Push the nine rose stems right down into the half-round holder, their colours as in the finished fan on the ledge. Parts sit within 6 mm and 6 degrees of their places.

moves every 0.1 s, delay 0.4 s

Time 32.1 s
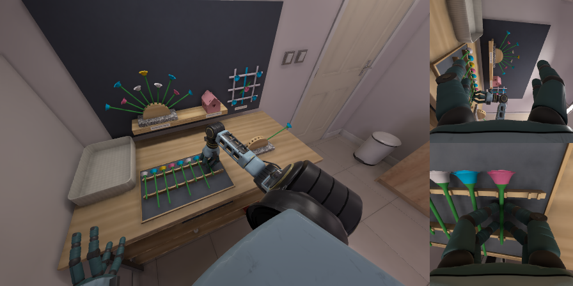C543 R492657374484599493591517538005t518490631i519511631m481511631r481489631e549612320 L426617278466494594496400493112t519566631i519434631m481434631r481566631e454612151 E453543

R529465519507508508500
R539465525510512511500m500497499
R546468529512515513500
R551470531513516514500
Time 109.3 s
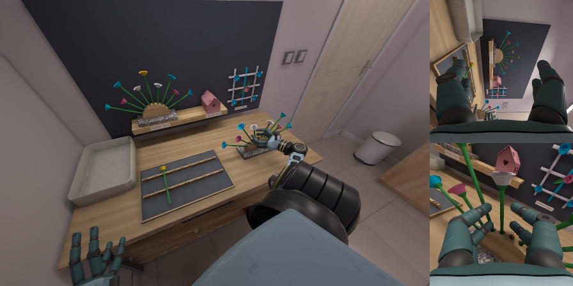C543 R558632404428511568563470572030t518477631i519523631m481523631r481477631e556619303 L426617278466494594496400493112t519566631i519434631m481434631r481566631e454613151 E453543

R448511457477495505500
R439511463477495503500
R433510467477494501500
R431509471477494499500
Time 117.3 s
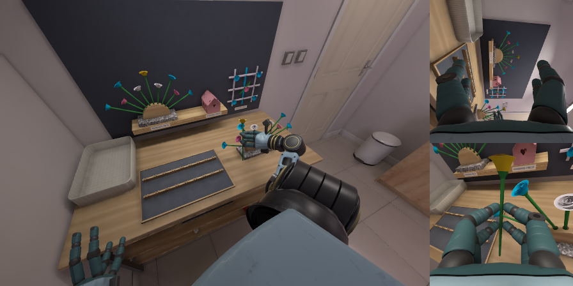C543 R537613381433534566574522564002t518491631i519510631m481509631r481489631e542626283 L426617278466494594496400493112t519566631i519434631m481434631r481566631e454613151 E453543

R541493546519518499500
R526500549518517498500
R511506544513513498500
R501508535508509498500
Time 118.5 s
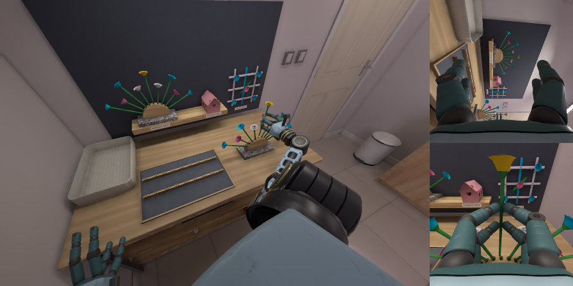C543 R565607409461500592592500539002t518491631i519510631m481509631r481489631e541623300 L426617278466494594496400493112t519566631i519434631m481434631r481566631e454613151 E453543

hold
hold
hold
hold
R499499498
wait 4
R500504499502500498500
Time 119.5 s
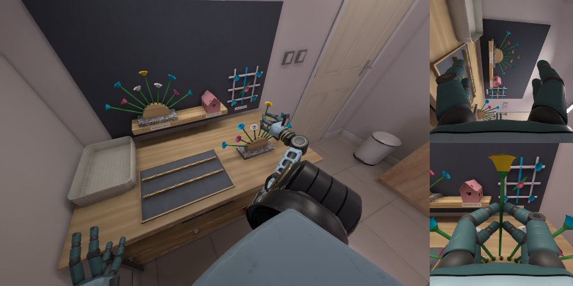C543 R565607409461500592592500539002t518491631i519510631m481509631r481489631e541623300 L426617278466494594496400493112t519566631i519434631m481434631r481566631e454613151 E453543

R499509499503500497500
R499515499503500497500
R499518499
R499522499501500498500
R498525498501500497500
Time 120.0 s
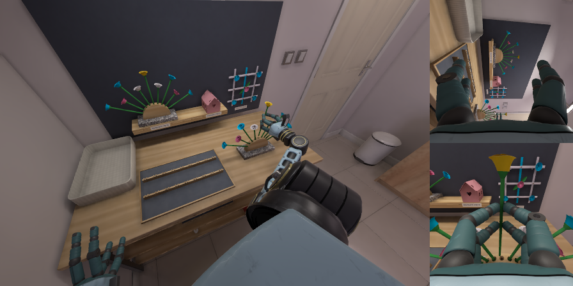C543 R565607409461500592592500539002t518491631i519510631m481509631r481489631e540623300 L426617278466494594496400493112t519566631i519434631m481434631r481566631e454613151 E453543

R498525498501500497500
R497523497501500496500
R498516497
R499509498501500498500
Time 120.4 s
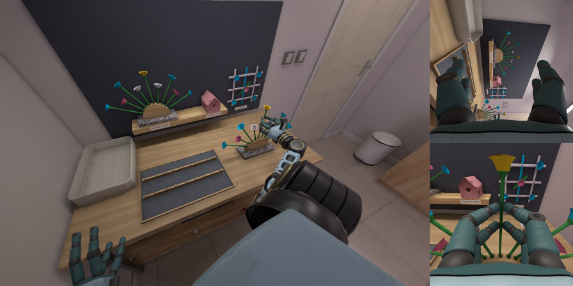C543 R565612409460499592592496539002t518491631i519510631m481509631r481489631e540623299 L426617278466494594496400493112t519566631i519434631m481434631r481566631e454613151 E453543

hold
hold
R500500499
hold
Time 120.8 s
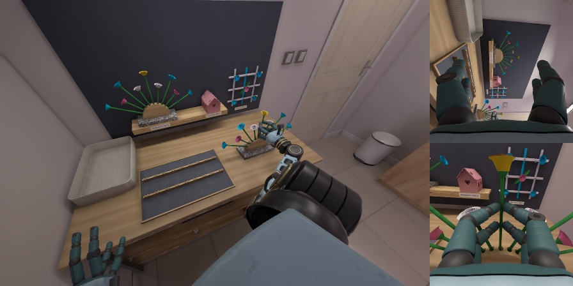C543 R564619408460499592592493539002t518491631i519510631m481509631r481489630e539624298 L426617278466494594496400493112t519566631i519434631m481434631r481566631e454613151 E453543

Rt500502499i500497499m500498499
R500499499t500501500i500499500m500499500r500501500
R500498499t500499500i500501500m500501500r500499500
Rt500497500i500503500m500503500r500496500
Rt500495500i500505500m500505500r500494500
Rt500483500i500516500m500517500r500484501
R500498498t500483500i500516500m500517500
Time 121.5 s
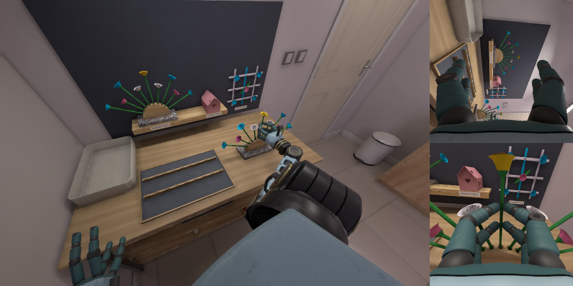C543 R564620408460499592592492539003t519491631i519510632m481509631r481489631e539624298 L426617278466494594496400493112t519566631i519434631m481434631r481566631e454613151 E453543

R502498494r500489500
R505498486
R511497472
R517495459t500498500e499505476
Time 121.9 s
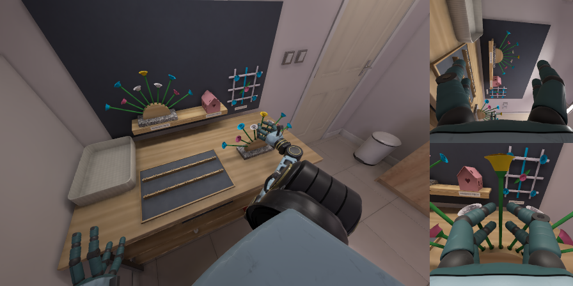C543 R564620408460499592592492539023t519480631i519519632m481518631r481480631e539624297 L426617278466494594496400493112t519566631i519434631m481434631r481566631e454613151 E453543

R522489448e500506471
R524482443
R523474444t500501500
R521470449t500501500
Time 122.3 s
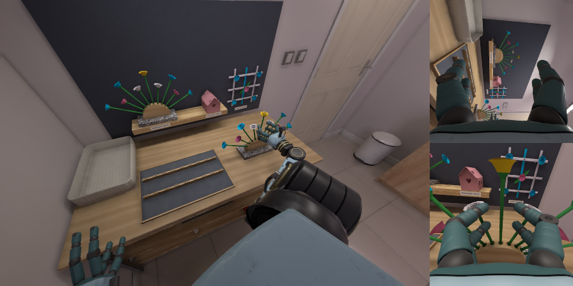C543 R566619404461499592592492539040t519472631i519528632m481528631r481472631e539624295 L426617278466494594496400493112t519566631i519434631m481434631r481566631e454613151 E453543

R516472460
R512477471
R507486483
hold
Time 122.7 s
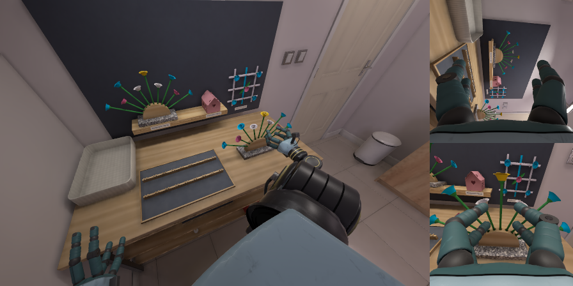C543 R573614388461499592592492539040t519472631i519528632m481528631r481472631e539626286 L426617278466494594496400493112t519566631i519434631m481434631r481566631e454613151 E453543

hold
hold
R500499499
hold
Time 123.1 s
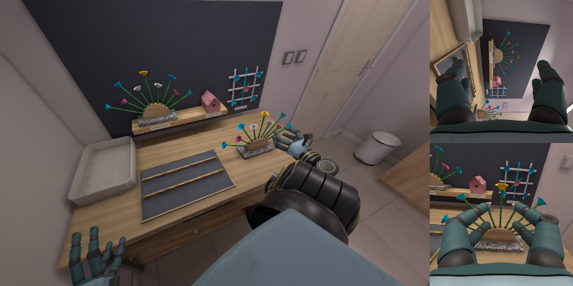C543 R576608379461499592592492539040t519472631i519528632m481528631r481472631e541626281 L426617278466494594496400492112t519566631i519434631m481434631r481566631e454613151 E453543

hold
hold
hold
hold
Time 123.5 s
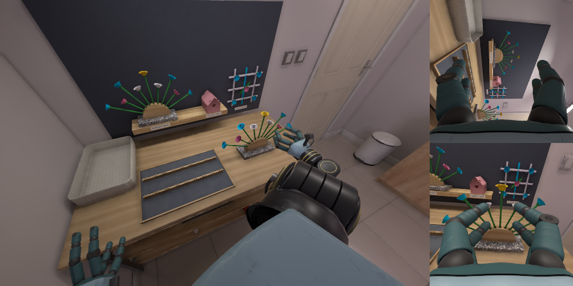C543 R577607379460499592592492539040t519472631i519528632m481528631r481472631e542626281 L426617278466494594496400493112t519566631i519434631m481434631r481566631e454613151 E453543

hold
hold
hold
hold
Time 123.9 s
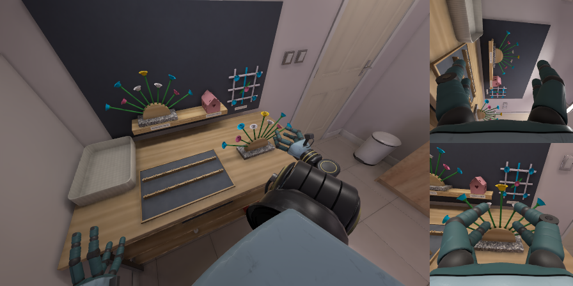C543 R577607379460499592592492539040t519472631i519528632m481528631r481472631e541626281 L426617278466494594496400493112t519566631i519434631m481434631r481566631e454613151 E453543

done
